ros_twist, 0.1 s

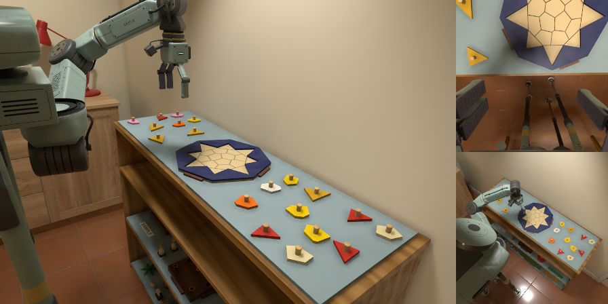R 564 103 238, 0 0 -100, 0 -100 0, 120. Base. Camera 174 -739 457, 53 74 -41, 83 -56 5

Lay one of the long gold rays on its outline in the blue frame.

twist: {linear: {x: 0.000, y: 0.000, z: 0.000}, angular: {x: 0.00, y: 0.00, z: 0.00}}
gripper: {position: 0.120}
cmd_vel: {linear: {x: 0.250, y: 0.019}, angular: {z: -0.05}}
